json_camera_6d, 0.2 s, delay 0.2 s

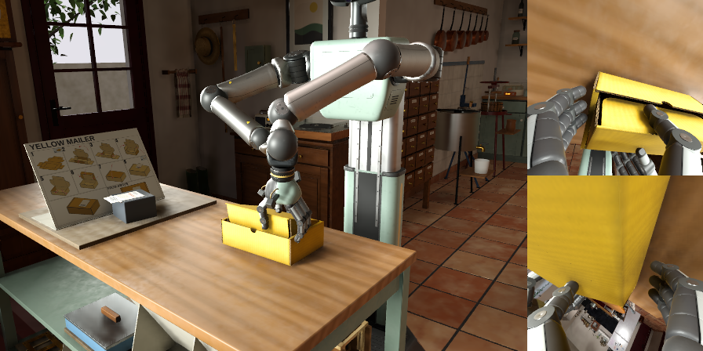R 76 119 1277, 13 83 -54, 53 40 75, 104, tips 0 -63 144, 23 58 147, 0 58 147, -23 58 147. L 51 138 1131, 3 91 42, -89 -17 42, 83, tips 0 52 145, 23 -50 146, 0 -50 147, -23 -50 147. Base. Camera 510, -3 -97 -25
{"right": {"position": [0.076, 0.119, 1.277], "rotation": [-0.836, 0.383, 0.393, 0.533, 0.400, 0.745], "gripper": 0.104, "thumb": [0.000, -0.063, 0.144], "index": [0.023, 0.058, 0.147], "middle": [0.000, 0.058, 0.147], "ring": [-0.023, 0.058, 0.147]}, "left": {"position": [0.051, 0.138, 1.131], "rotation": [-0.446, 0.384, -0.808, -0.895, -0.165, 0.415], "gripper": 0.083, "thumb": [0.000, 0.052, 0.145], "index": [0.023, -0.050, 0.146], "middle": [0.000, -0.050, 0.147], "ring": [-0.023, -0.050, 0.147]}, "base": [0.000, 0.000, 0.000]}

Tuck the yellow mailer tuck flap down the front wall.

{"right": {"position": [0.072, 0.127, 1.277], "rotation": [-0.828, 0.381, 0.412, 0.544, 0.367, 0.754], "gripper": 0.086, "thumb": [0.000, -0.054, 0.146], "index": [0.023, 0.058, 0.147], "middle": [0.000, 0.057, 0.147], "ring": [-0.023, 0.057, 0.147]}, "left": {"position": [0.050, 0.138, 1.112], "rotation": [-0.460, 0.382, -0.801, -0.888, -0.177, 0.425], "gripper": 0.083, "thumb": [0.000, 0.051, 0.145], "index": [0.023, -0.050, 0.146], "middle": [0.000, -0.050, 0.147], "ring": [-0.023, -0.050, 0.147]}, "base": [0.000, 0.000, 0.000]}
